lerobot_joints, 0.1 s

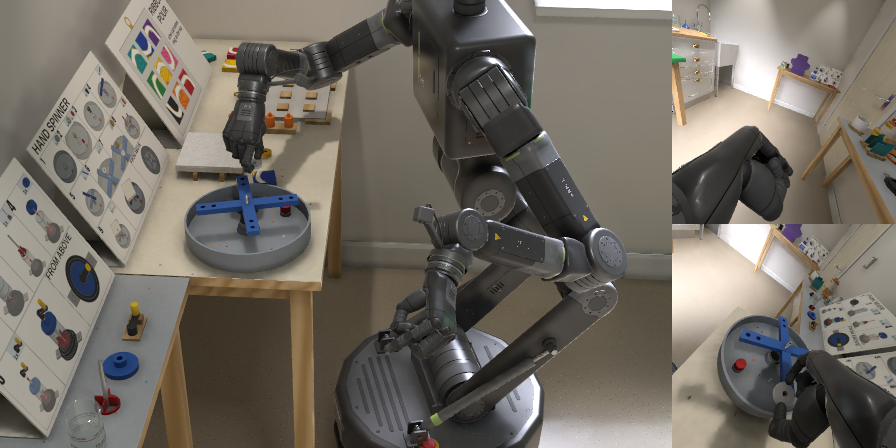R joints 48 30 -44 111 63 -82 -8, 431 -54 102, -1 0 -100, 41 91 -1, 16, tips 17 26 107, 17 68 107, 6 45 63, -10 42 56, -22 41 51. L joints -32 33 52 133 10 -72 111, 289 608 164, 80 19 -57, 23 -97 0, 0, tips 21 -44 81, 17 -48 124, 6 -44 74, -10 -41 66, -22 -39 60. Torso joints 282. Base. Camera 571 1677 1162, -15 -81 -57, -98 18 0
{"right_j1.pos": 48.1, "right_j2.pos": 30.0, "right_j3.pos": -44.1, "right_j4.pos": 111.0, "right_j5.pos": 63.3, "right_j6.pos": -81.5, "right_j7.pos": -7.8, "right_grip.pos": 16, "right_thumb_x.pos": 17.4, "right_thumb_y.pos": 25.6, "right_thumb_z.pos": 106.6, "right_index_x.pos": 17.2, "right_index_y.pos": 67.6, "right_index_z.pos": 107.2, "right_middle_x.pos": 6.1, "right_middle_y.pos": 44.7, "right_middle_z.pos": 63.0, "right_ring_x.pos": -10.3, "right_ring_y.pos": 42.4, "right_ring_z.pos": 55.8, "right_little_x.pos": -21.8, "right_little_y.pos": 41.5, "right_little_z.pos": 50.8, "left_j1.pos": -31.8, "left_j2.pos": 32.5, "left_j3.pos": 51.7, "left_j4.pos": 132.7, "left_j5.pos": 10.3, "left_j6.pos": -71.8, "left_j7.pos": 111.3, "left_grip.pos": 0, "left_thumb_x.pos": 21.0, "left_thumb_y.pos": -44.5, "left_thumb_z.pos": 80.6, "left_index_x.pos": 17.2, "left_index_y.pos": -47.7, "left_index_z.pos": 124.5, "left_middle_x.pos": 6.1, "left_middle_y.pos": -43.6, "left_middle_z.pos": 74.3, "left_ring_x.pos": -9.6, "left_ring_y.pos": -40.6, "left_ring_z.pos": 66.3, "left_little_x.pos": -22.2, "left_little_y.pos": -38.8, "left_little_z.pos": 59.8, "t1.pos": 281.5, "forward.pos": 0.0, "left.pos": 0.0, "turn_left.pos": 0.0}

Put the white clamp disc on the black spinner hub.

{"right_j1.pos": 52.7, "right_j2.pos": 21.8, "right_j3.pos": -47.3, "right_j4.pos": 103.6, "right_j5.pos": 59.9, "right_j6.pos": -81.6, "right_j7.pos": -6.4, "right_grip.pos": 0, "right_thumb_x.pos": 17.8, "right_thumb_y.pos": 33.5, "right_thumb_z.pos": 103.4, "right_index_x.pos": 18.4, "right_index_y.pos": 60.8, "right_index_z.pos": 104.3, "right_middle_x.pos": 6.1, "right_middle_y.pos": 44.2, "right_middle_z.pos": 63.4, "right_ring_x.pos": -10.1, "right_ring_y.pos": 42.3, "right_ring_z.pos": 55.8, "right_little_x.pos": -21.2, "right_little_y.pos": 41.0, "right_little_z.pos": 51.5, "left_j1.pos": -31.8, "left_j2.pos": 32.5, "left_j3.pos": 51.8, "left_j4.pos": 132.7, "left_j5.pos": 10.4, "left_j6.pos": -71.8, "left_j7.pos": 111.3, "left_grip.pos": 0, "left_thumb_x.pos": 20.6, "left_thumb_y.pos": -44.4, "left_thumb_z.pos": 80.5, "left_index_x.pos": 16.6, "left_index_y.pos": -47.6, "left_index_z.pos": 124.4, "left_middle_x.pos": 6.0, "left_middle_y.pos": -43.9, "left_middle_z.pos": 74.4, "left_ring_x.pos": -9.7, "left_ring_y.pos": -40.0, "left_ring_z.pos": 66.7, "left_little_x.pos": -22.3, "left_little_y.pos": -38.6, "left_little_z.pos": 59.5, "t1.pos": 281.5, "forward.pos": 0.1, "left.pos": 0.1, "turn_left.pos": 0.0}
